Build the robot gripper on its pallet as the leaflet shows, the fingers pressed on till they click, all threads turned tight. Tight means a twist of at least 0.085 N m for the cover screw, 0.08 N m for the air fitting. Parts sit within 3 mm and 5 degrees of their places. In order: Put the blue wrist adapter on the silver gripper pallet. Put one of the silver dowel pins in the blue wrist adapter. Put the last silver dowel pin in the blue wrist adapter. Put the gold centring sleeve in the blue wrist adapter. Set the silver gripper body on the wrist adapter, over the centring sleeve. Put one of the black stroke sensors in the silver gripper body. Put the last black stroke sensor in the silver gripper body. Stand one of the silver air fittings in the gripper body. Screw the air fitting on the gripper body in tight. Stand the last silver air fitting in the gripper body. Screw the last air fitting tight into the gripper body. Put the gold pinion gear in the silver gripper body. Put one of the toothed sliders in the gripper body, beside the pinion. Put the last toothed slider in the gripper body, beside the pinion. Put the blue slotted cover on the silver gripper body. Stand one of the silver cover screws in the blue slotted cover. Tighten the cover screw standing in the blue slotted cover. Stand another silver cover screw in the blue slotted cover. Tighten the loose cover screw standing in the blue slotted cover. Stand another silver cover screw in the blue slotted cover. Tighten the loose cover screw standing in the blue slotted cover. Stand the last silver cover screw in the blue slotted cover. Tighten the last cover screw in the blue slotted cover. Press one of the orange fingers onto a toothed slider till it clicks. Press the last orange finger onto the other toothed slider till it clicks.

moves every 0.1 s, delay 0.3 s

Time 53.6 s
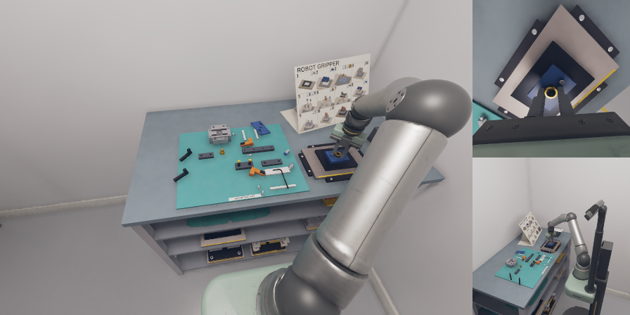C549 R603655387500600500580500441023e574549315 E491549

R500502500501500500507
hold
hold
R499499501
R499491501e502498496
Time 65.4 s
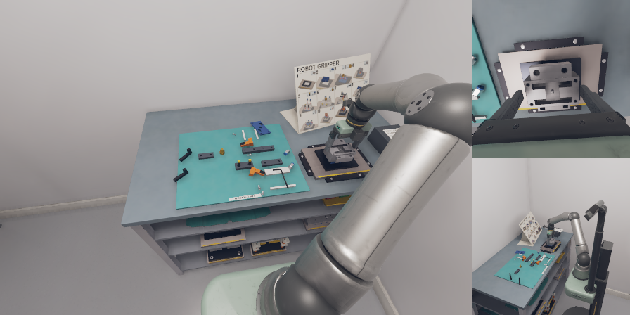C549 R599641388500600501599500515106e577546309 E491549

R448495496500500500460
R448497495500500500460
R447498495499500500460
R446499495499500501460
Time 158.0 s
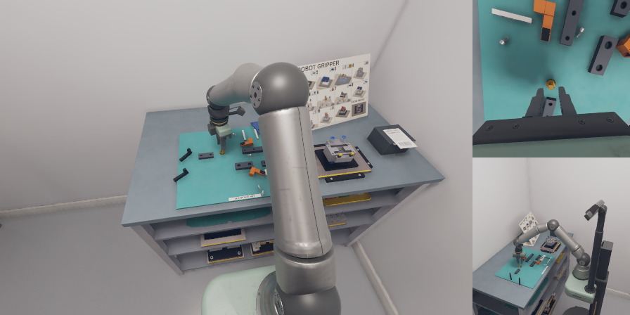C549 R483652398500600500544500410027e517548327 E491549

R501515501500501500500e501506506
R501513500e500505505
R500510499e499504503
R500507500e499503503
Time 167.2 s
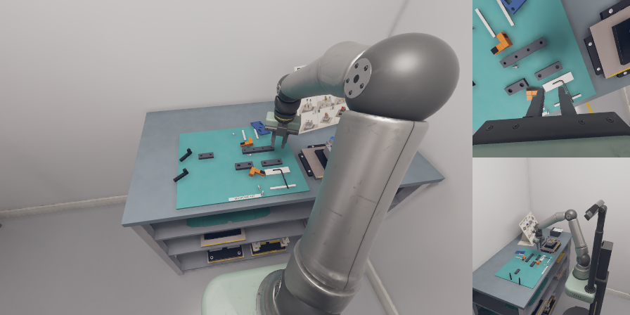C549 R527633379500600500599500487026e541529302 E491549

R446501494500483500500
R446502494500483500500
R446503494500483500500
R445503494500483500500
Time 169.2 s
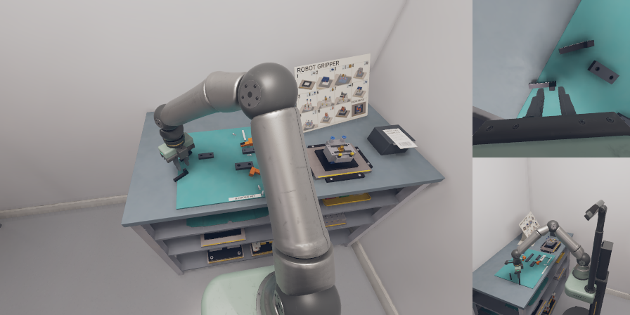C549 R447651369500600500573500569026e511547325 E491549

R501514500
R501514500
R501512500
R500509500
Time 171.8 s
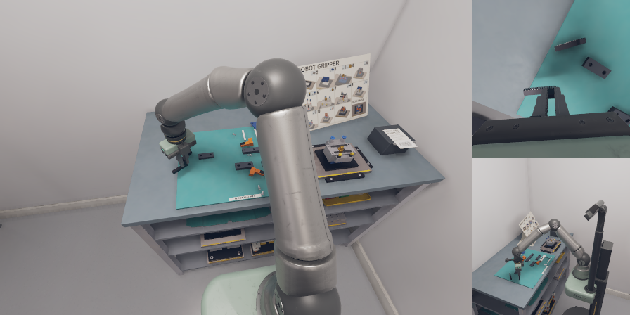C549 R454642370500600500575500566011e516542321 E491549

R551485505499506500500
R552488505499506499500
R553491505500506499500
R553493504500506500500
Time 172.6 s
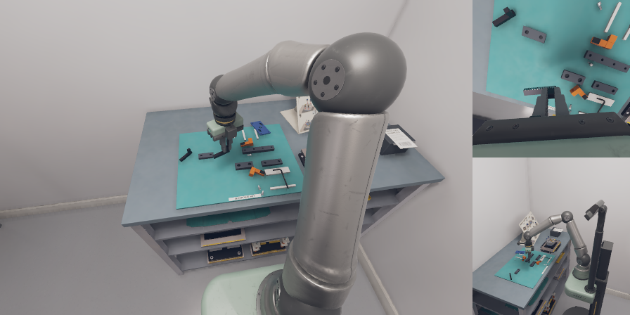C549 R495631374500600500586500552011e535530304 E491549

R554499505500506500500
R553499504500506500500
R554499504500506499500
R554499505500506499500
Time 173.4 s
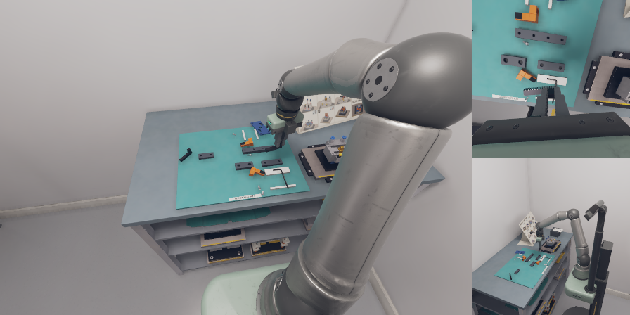C549 R546629378500600499594501534011e548529298 E491549

R554502505500506500500e522508504
R554502504500507499500e521509505
R553502505500506499500
R553503505500506500500
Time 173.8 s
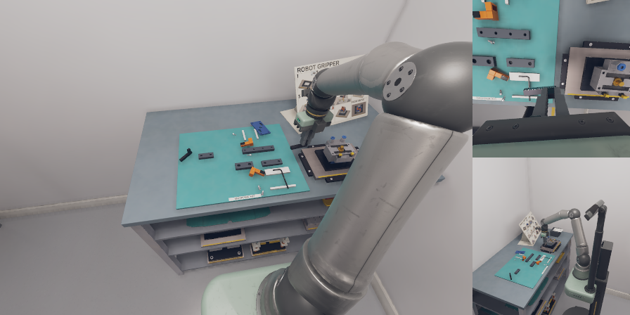C549 R570630380499600500597501525011e557532300 E491549

R551504505500506500500
R548505504500505500500
R542506504500504500500
R536507503501503499500
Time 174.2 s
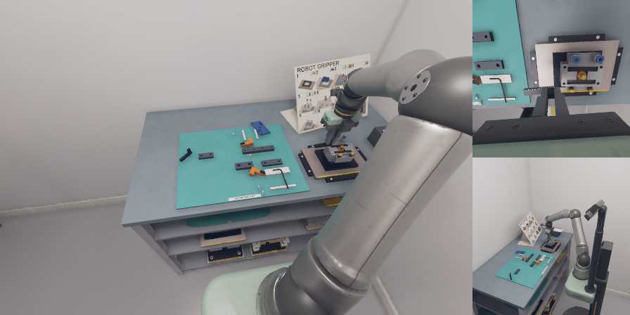C549 R593632382499600499599501516011e566537303 E491549

R527510503500502499500
R519512502500502500500
R510513501
R503511500
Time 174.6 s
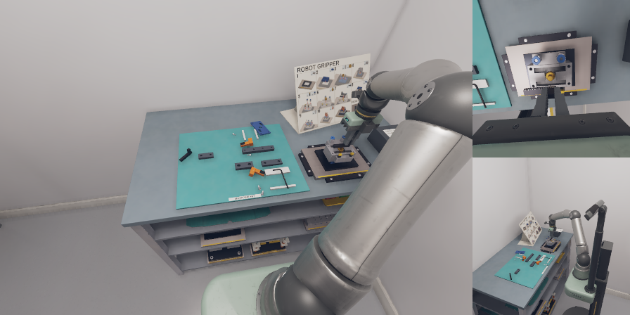C549 R607636384500600499599501512011e574543307 E491549

R500507500
hold
hold
hold
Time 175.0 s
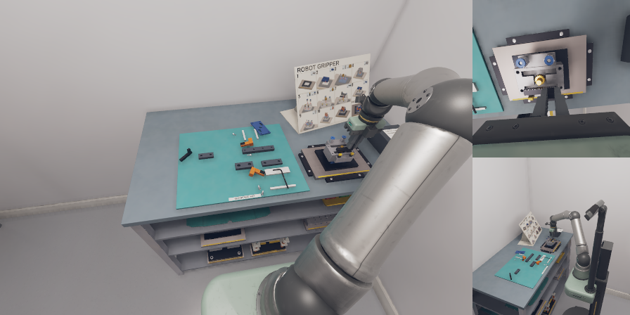C549 R609640384499600500599501511011e576545308 E491549

hold
R499502499
R499504499
R500504500
R500504500
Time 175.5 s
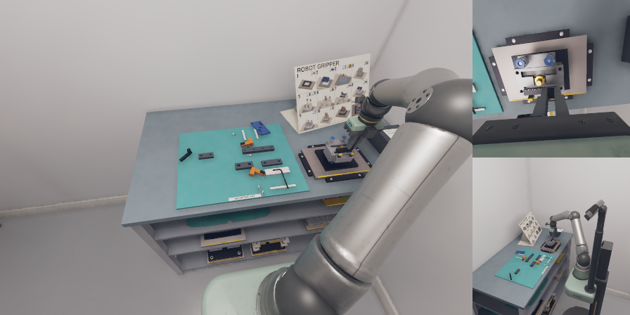C549 R609640384499600500599501511011e576545308 E491549

R500504500
R500504500
R500505500
R500506500
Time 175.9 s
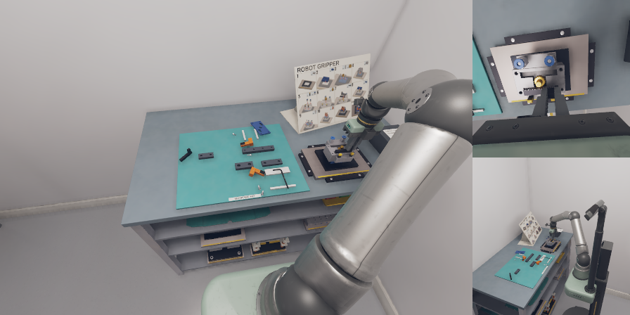C549 R609642384499600500599501511011e576545308 E491549

R500505500
R500503500
hold
hold
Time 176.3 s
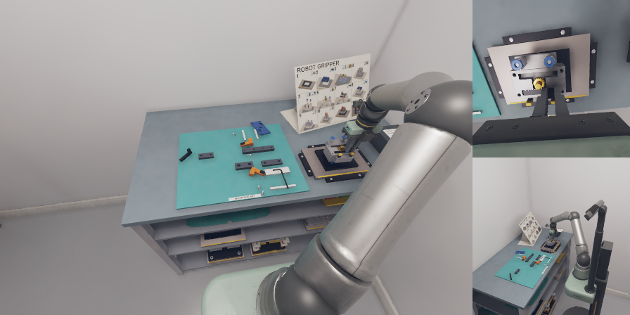C549 R609644384499600500599501511011e577546309 E491549

R500502500500500500510
R500502500500500500507
hold
hold
R500494500
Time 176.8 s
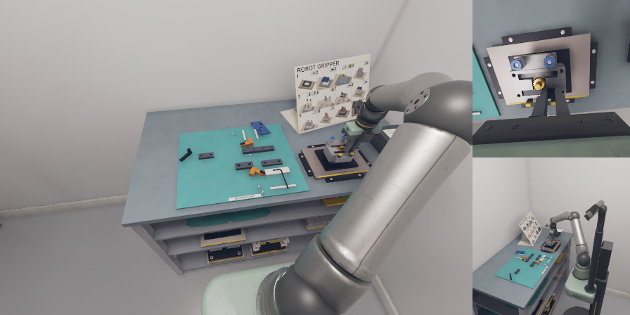C549 R609645384500600500599500511018e577546309 E491549

R500485500
R493479500500499500500
R481479502500498500500
R467483503500497500500
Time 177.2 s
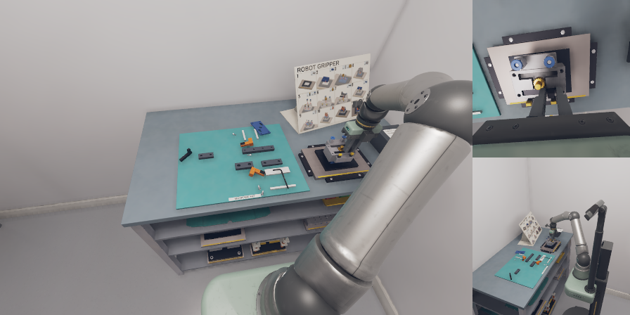C549 R609642384500600500599500511018e576545308 E491549

R455488504500495500500e483487494
R449493504500493500508
R447496504500492500500
R446496504500492500500
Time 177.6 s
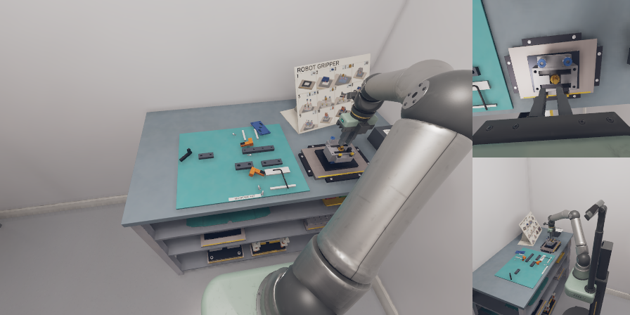C549 R592634385500600500598500518018e569540306 E491549

R446497504500492500500
R447498504500492500500
R447498504500492500500
R446498504500492501500
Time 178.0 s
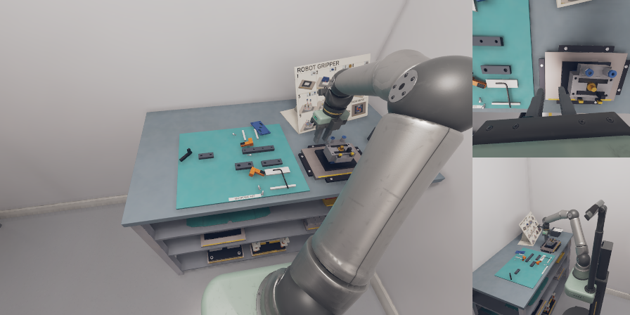C549 R572633387500600500596500528026e560536305 E491549

R447499504499492501500
R447500505500492500500
R447500505500492500500e487502508
R446499504500492500500e487503510
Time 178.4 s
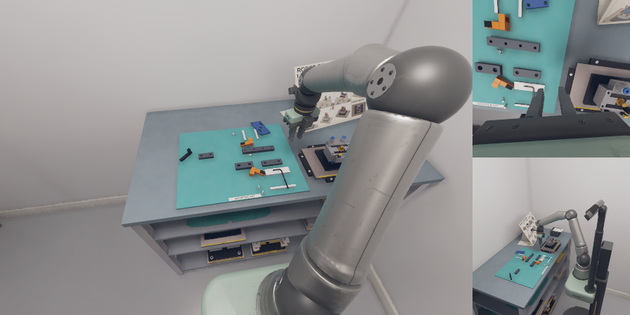C549 R548632388500600500592500540026e552534307 E491549

R447500504500492500500
R446501504500492500500
R446501504500493500500
R447501505500492500500
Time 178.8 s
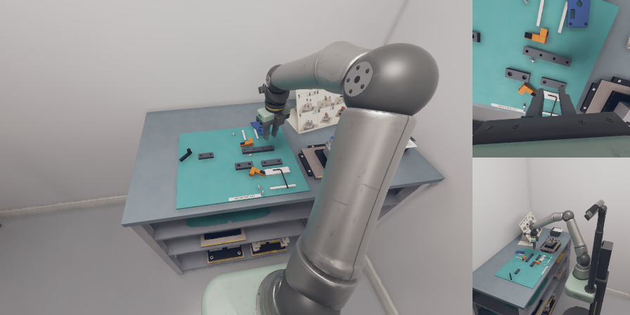C549 R521632391501600500585500552026e546535311 E491549

R447502504500492501500
R447503504500492501500
R447503504500492500500
R447504505500492500500
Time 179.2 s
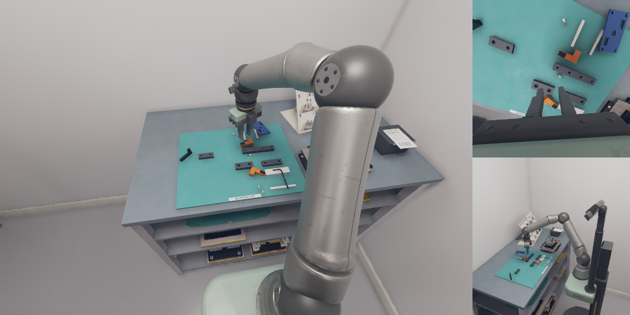C549 R498633392500600499579500562026e537538318 E491549

R447505504500492500500e477518519
R447507504500492500500e476519519
R448509504500493500500e473521518
R450512504500493500500
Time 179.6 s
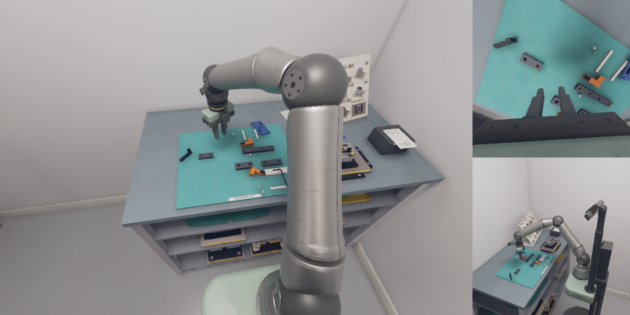C549 R477634394501600499571500570026e527545326 E491549

R455515504501493501500
R464518503501495501500
R473522502500496500500
R483524502
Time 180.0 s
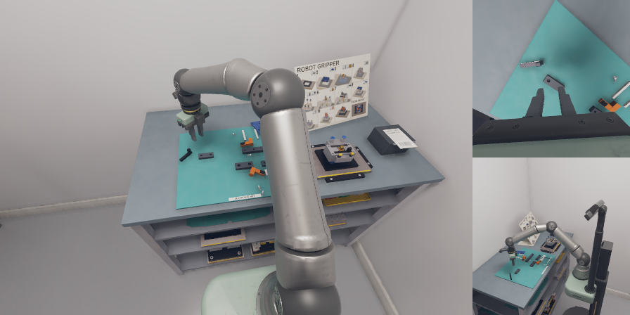C549 R453640396500600499562500578026e514555333 E491549

R493523501
R499516500
R500508500
hold
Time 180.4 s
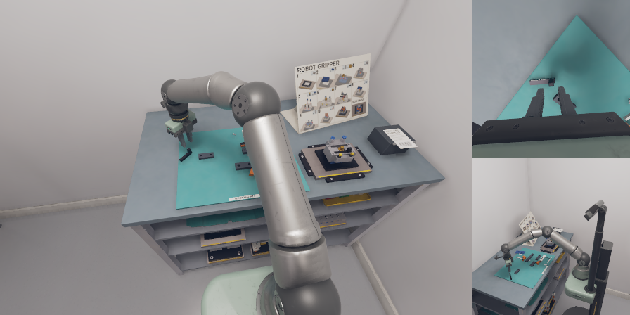C549 R447649397501600499560500580026e508562337 E491549

hold
hold
R501506500501499501500
R501512500
R501514501
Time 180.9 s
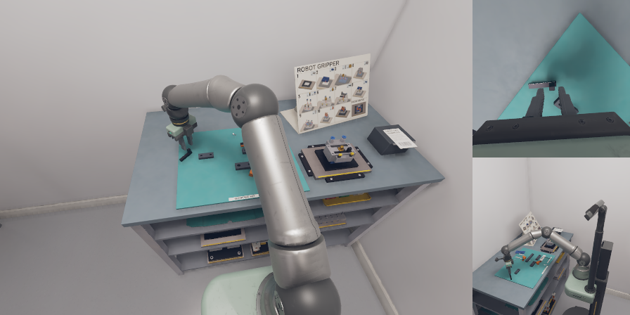C549 R447651397501600499560500580026e508563338 E491549

R500513500
R500511500
R500508500
R500504500
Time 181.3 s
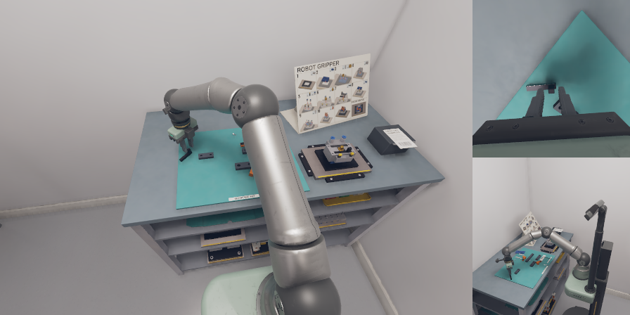C549 R447656397500600500560500580026e508564339 E491549

R500501500
hold
R500500500500500500474
R500500500
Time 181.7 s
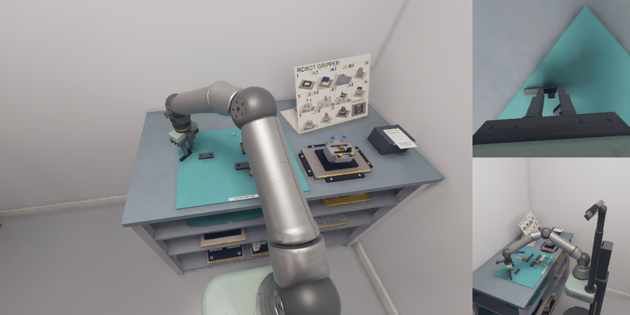C549 R447659397500600500560500580026e508565339 E491549

hold
hold
R500499500
R500494500
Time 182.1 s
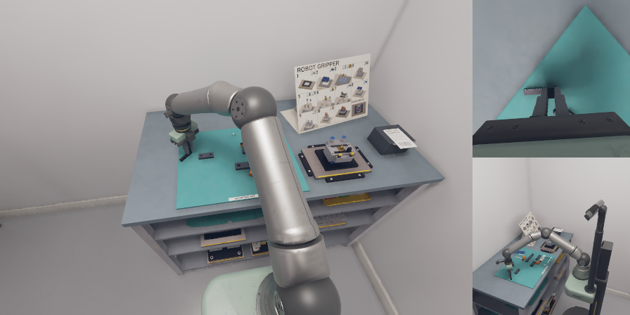C549 R447659397500600500560500580011e508565339 E491549

R500489500
R500485500
R500485500
R500490500
hold
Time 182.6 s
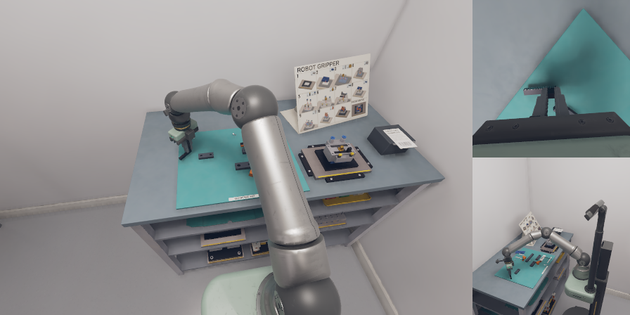C549 R447655397500600500560500580011e508563338 E491549

hold
R502487500500505500500
R505472500500511500500
R511462499500519500500
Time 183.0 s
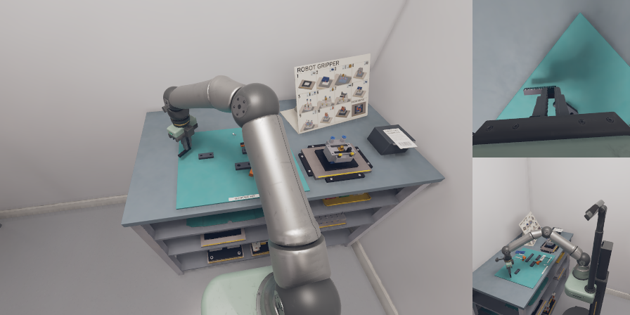C549 R447653397500600500560500580011e508562337 E491549

R519461499500527500500
R531463499500533500500e518475484
R540468498499536500500
R546475499499537500500
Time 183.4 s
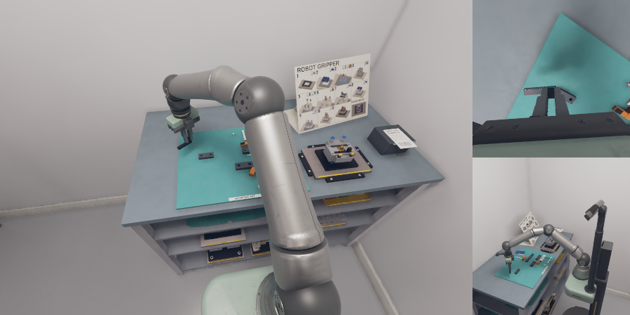C549 R452638396500600501580500560011e511554332 E491549

R549481498500538500500
R551485498500538500500
R552488498499537500500
R552492498499537500500
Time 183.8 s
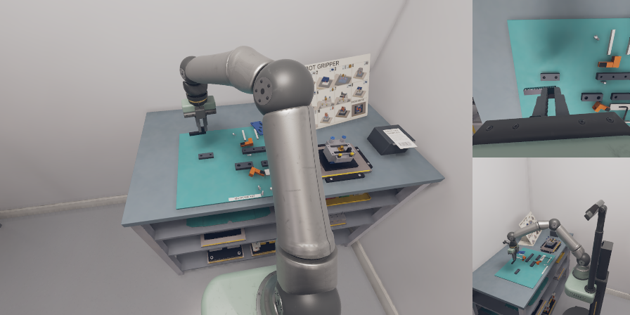C549 R472627396500600500600500507011e520543323 E491549

R553494498500538500500
R553495498500538500500
R552496498500537500500
R553497499500537500500
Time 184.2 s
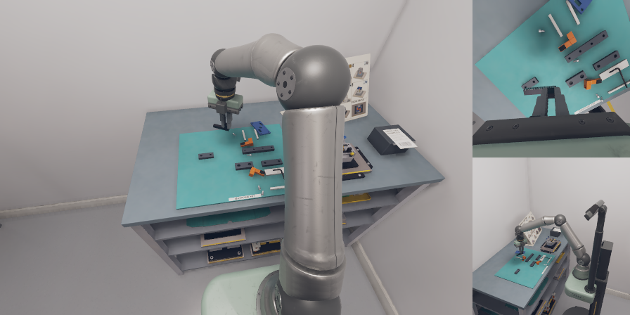C549 R495623395500600500587500451011e527536315 E491549

R553498498500537500500
R553500498500537499500
R552500498500537499500
R553500498500538500500e514500498
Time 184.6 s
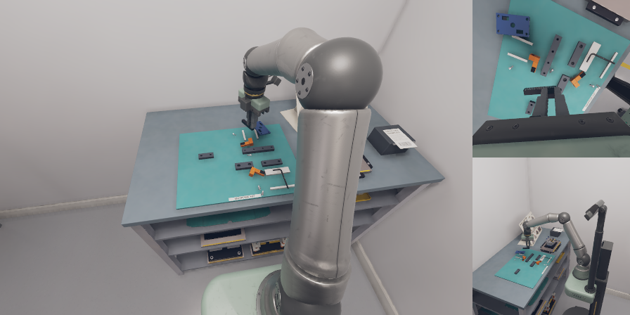C549 R521621394499600500540500408011e532533309 E491549

R553501498500538500500
R553502498500537500500
R552503498500537500500
R554504498500537500500
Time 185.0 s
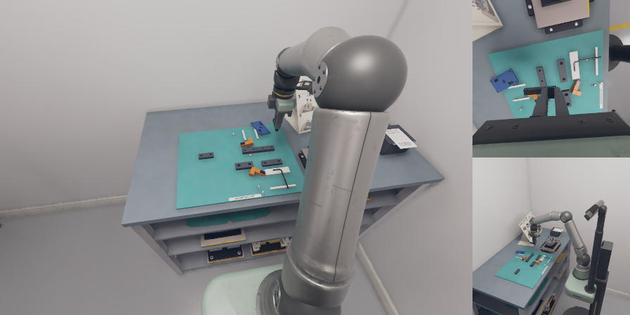C549 R542621393500600500490500401011e537532308 E491549

R553504499500537500500
R552505499500537499500
R552507498500537499500
R550510498500536500500
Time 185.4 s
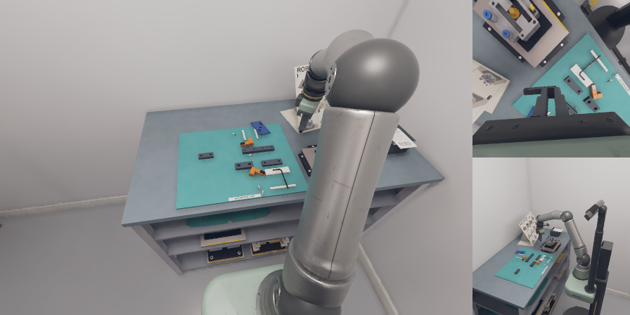C549 R565623392499600500437500422011e542534310 E491549

R546512498500532500500
R538515499500526500500
R530517499501520499500
R520520499501513499500
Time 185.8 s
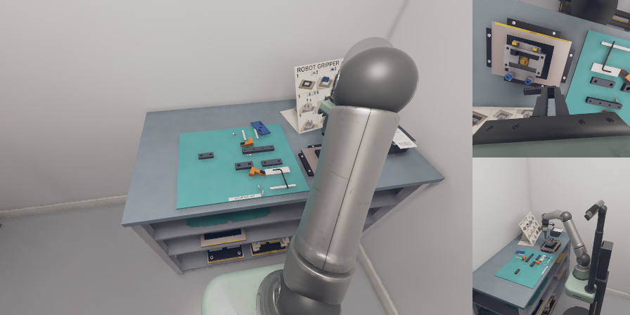C549 R587627391499600500406499466011e548539316 E491549

R511521499500507500500
R505517500500503500500
R501513500e505503503
R499506500
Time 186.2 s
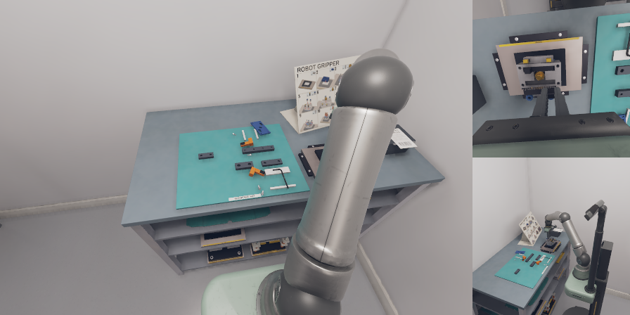C549 R597636391500600500401500487011e551543321 E491549

R500502500
hold
hold
R500501499
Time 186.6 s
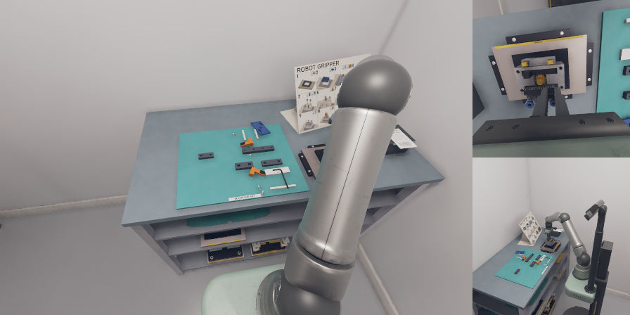C549 R597640391500600500401500488011e553544321 E491549

R499503499
R499504499499501500500
R500504500
R500504500500500500500
R500505500
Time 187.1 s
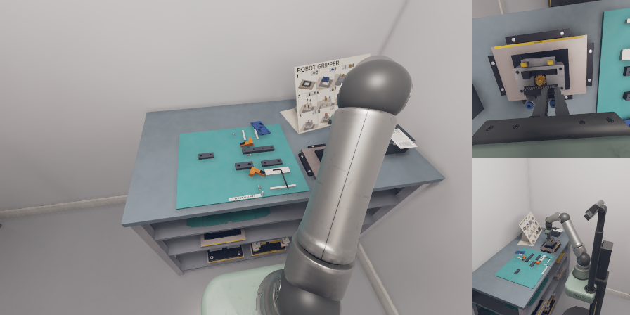C549 R597641391500600500401500488011e552544322 E491549

R500505500
R500505500
R500504500
R500503500
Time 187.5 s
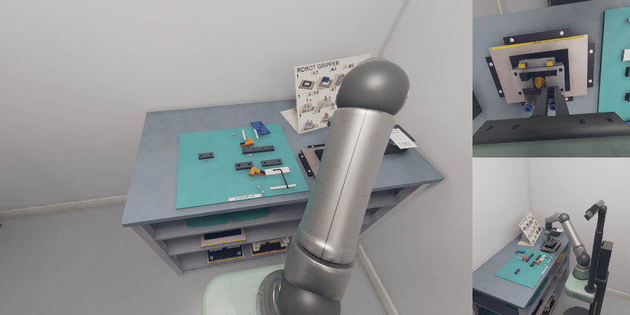C549 R597643391500600500401500488011e553545322 E491549

hold
R500501500
hold
hold
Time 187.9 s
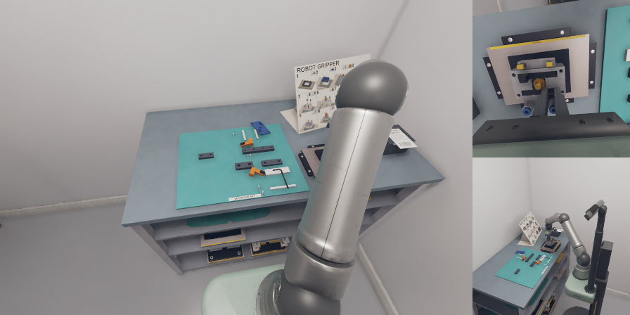C549 R597644391500600500401500488011e553545323 E491549

R500502500500500500510
R500502500500500500507
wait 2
R500494500
R500484500
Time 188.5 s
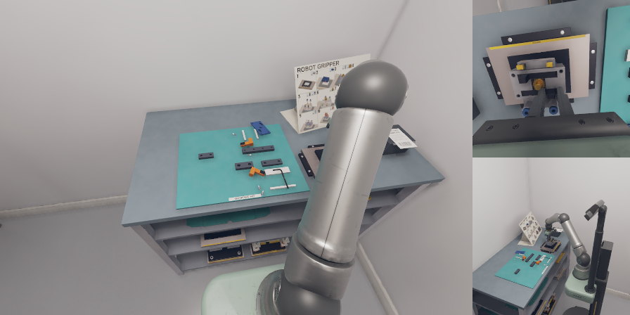C549 R597645391500600500401500488018e553546323 E491549

R496475503500496500500
R488471508500490500500
R477474516500483500500
R466480523500475500500
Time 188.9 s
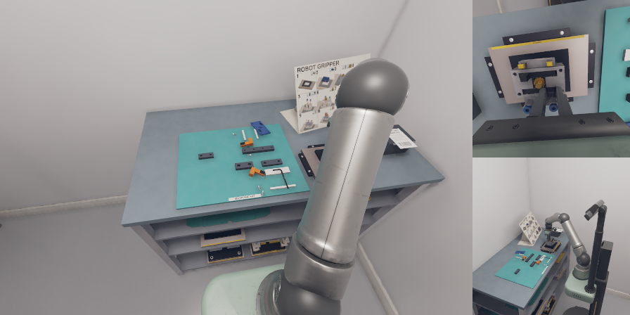C549 R596638391500600500401500486018e552544321 E491549

R459488529500470500540
R456493531500469500540
R455495531500469500540
R455497531500468501540
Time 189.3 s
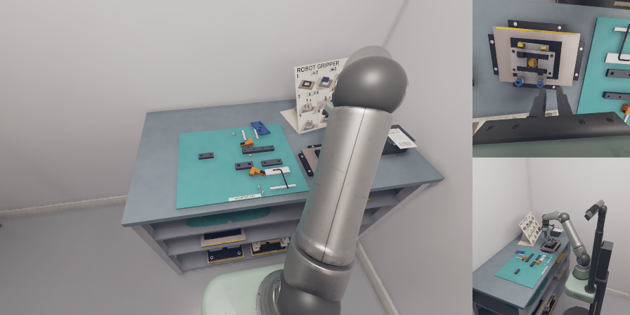C549 R585630399500600500409500458018e548543322 E491549

R456499530500468501540
R455501531500469500500
R455503531500469500500
R455506531500469500500
